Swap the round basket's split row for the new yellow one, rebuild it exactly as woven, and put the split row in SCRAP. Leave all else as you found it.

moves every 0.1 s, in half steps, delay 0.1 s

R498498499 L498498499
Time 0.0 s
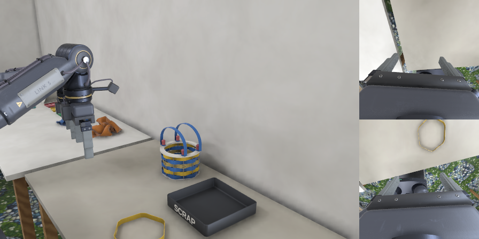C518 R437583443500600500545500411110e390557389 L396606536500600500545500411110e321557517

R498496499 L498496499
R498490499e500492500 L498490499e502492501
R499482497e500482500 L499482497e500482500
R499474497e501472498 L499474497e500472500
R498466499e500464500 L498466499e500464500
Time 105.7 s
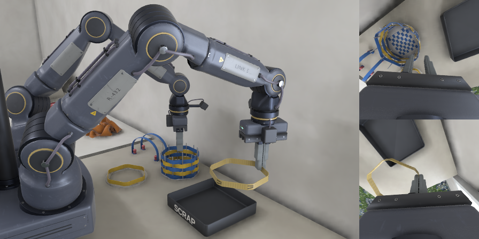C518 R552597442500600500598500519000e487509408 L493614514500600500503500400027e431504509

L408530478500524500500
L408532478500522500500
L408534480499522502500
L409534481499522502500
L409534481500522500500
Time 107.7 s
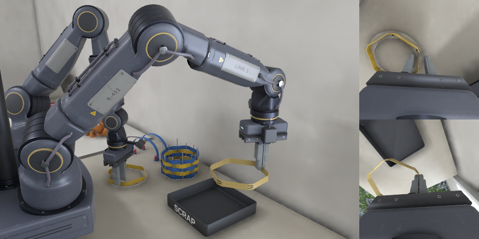C518 R552597442500600500598500519000e487509408 L446641503500600500462500408027e432505505

hold
L497502501
hold
hold
L498498499499500502473
hold
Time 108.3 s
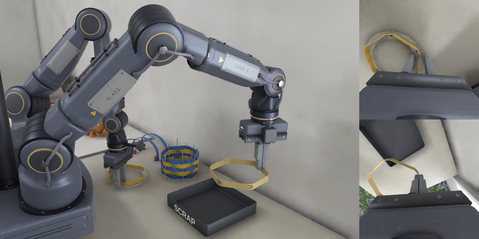C518 R552597442500600500598500519000e487509408 L446642503500600500462500408027e433506505

hold
L497500501
hold
hold
L497498501
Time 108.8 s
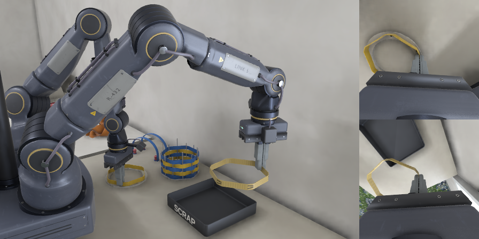C518 R552597442500600500598500519000e487509408 L446642503499600500462500408000e433506506

L497492501
L498484499
L500474500
L506462502
L521446507
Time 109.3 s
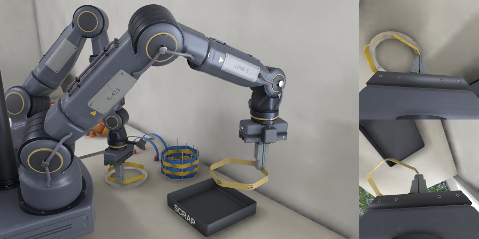C518 R552597442500600500598500519000e487509408 L446639503499600500462500408000e430503506

L534430511
L544422512
L548422514e453472514
L558428517e469482511
L566442517e491496510
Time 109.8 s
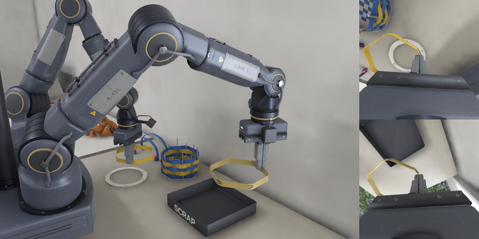C518 R552597442500600500598500519000e488509408 L458618506499600500462500408000e415493511

L578466519e520512509
L589488523e544528508
L593498524e554536507
L591500524499502497500e554540507
L585500524
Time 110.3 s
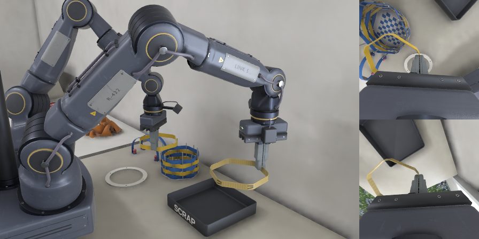C518 R552597442500600500598500519000e487509408 L481612512499600500461499408000e426501514

L575502521
L551512512
L522520505
L505514504
hold
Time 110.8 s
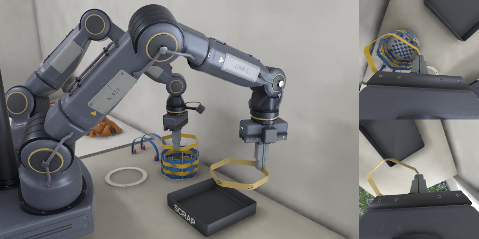C518 R552597442500600500598500519000e487509408 L496615516499600499461499408000e434508514

hold
hold
L496500499502498501500
L496502499
L496502499502500501500
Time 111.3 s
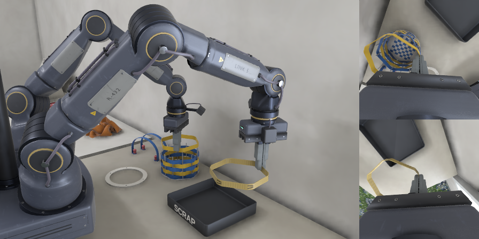C518 R552597442500600500598500519000e487509408 L496616516499600500462500408000e434508514

L497502501
L498504499
L497504501
L497506501
L497510501
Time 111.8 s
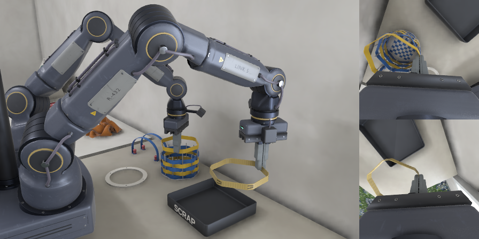C518 R552597442500600500598500519000e487509408 L496617516499600501461500408000e435509514

L498518499
L498522499
L496522501
L496518501
L497512501
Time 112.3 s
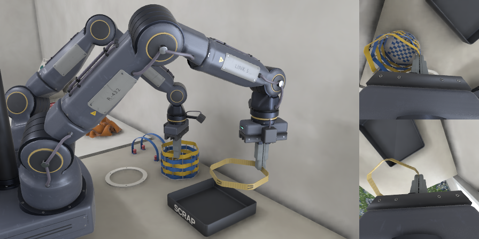C518 R552597442500600500598500519000e487509408 L496622515499600501461500408000e437511514

L497508501
hold
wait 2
L498500499500500500527
hold
L497498501
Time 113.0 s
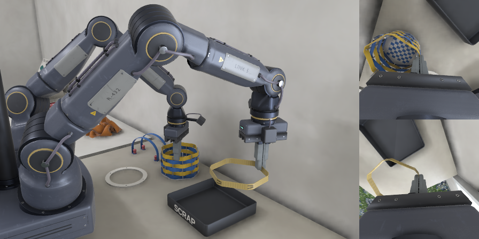C518 R552597442500600500598500519000e487509408 L496624515499600501461500408000e438512514

hold
hold
hold
L498490499
L498474499
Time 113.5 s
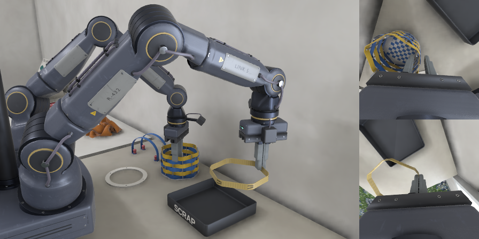C518 R552597442500600500598500519000e487509408 L496623516499600501461500408027e438512514

L486458498
L468450496
L446468491
L421498485
L408524480500498500500
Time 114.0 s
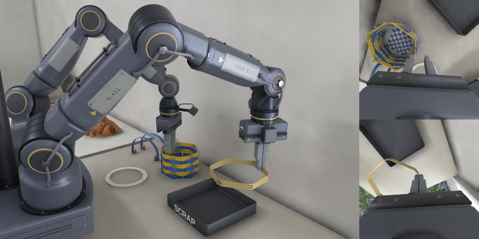C518 R552597442500600500598500519000e487509408 L485616513499600501461500408027e428503513

L405534481
L409538483
L407542482498500499500
L409540483
L407542482
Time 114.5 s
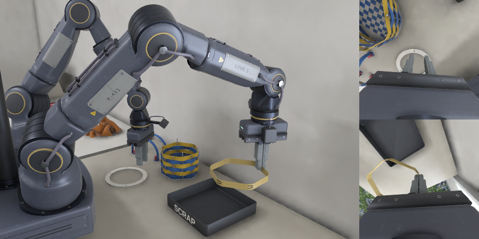C518 R552597442500600500598500519000e487509408 L459627508500600500462500407027e423498511

L413540482
L417540483
L439536488500498500500
L466534495
L484524497
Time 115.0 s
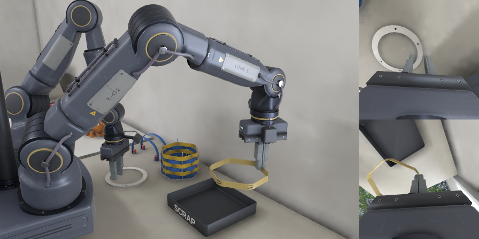C518 R552597442500600500598500519000e487509408 L442637505500600500463500407027e427500507

L494510498
hold
hold
L501512503
L501524503498498499500
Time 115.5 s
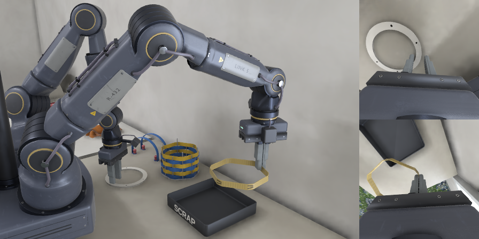C518 R551597442500600500598500519000e487509408 L441640504500600500463500407027e431504506

L499524502
L497518501
L498510499
hold
hold
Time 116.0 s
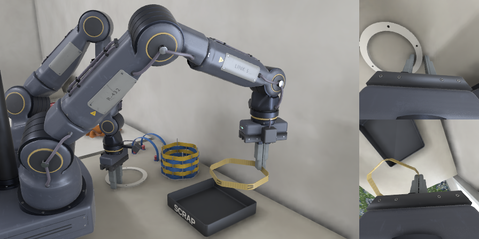C518 R552597442500600500598500519000e487509408 L442644505500600499464499407027e435508506

hold
L497498501501500498482
hold
hold
hold
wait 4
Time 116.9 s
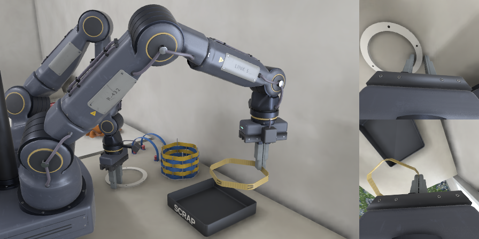C518 R552597442500600500598500519000e487509408 L442644505500600500464500407023e435508506

hold
hold
R490496505503500499500 L497496501500500500493
R475492511506500500500 L497490501
R456486519508500501500 L498478499
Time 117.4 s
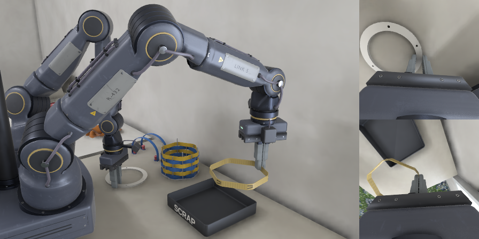C518 R550597443500600501598500519000e486508407 L442644505500600500464500407016e434507506

R434480529512500502500 L500466500
R418476538516500503500 L508450502
R409474540518500504500 L519432506
R407474541518500504500 L531420508
R410474542518500504500 L537416510e433458512
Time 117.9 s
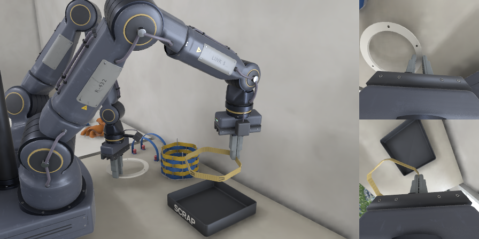C518 R533593451498599513598499519000e476500402 L444632505501600500464500407016e424498508

R410474542517500506500 L551422512
R408474541517500506500 L568438516
R408474541518500504500 L584460521502502501500
R409472540518500504500 L591480524
R409472540518498504500 L591492524
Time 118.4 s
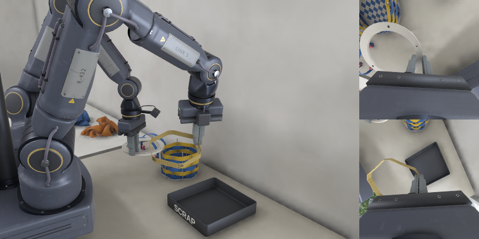C518 R506585463495595530598500518000e459491396 L463614510500600500463500407016e417494512

R408474541520498504500 L593494524
R408474541520500504500 L591494524
R409472540518500504500 L584496521501502498500
R409472540518500504500 L566502517
R419476536516500503500 L537514510
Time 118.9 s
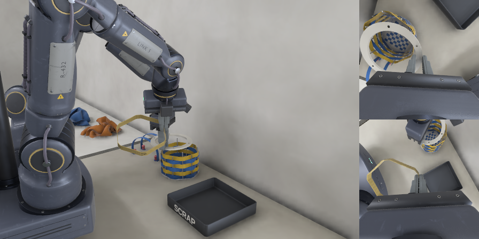C518 R482578475492588546598499518000e445488392 L488613516500600500462500407016e430504514

R433480531513500504500 L515516505
R451484522509498503500 L504508501
R471490512506498502500
R488496504
hold
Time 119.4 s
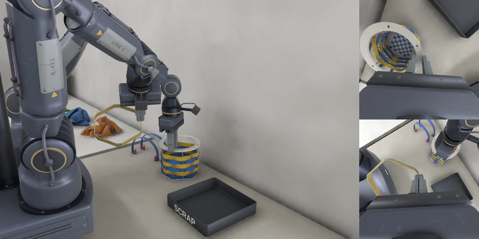C518 R468574481490583554598500519000e440487390 L492615517500600500462500407016e432506514

hold
hold
hold
L498500499500498500500
L498500499498498499500
L498502499498498499500
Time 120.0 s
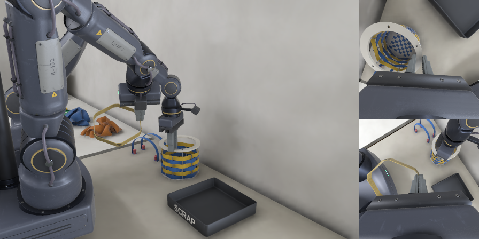C518 R469574481490583554598500519000e440487390 L492616517500600500463500407016e432506515

L497504501
L498506499
L498508499
L498508499
L497510501
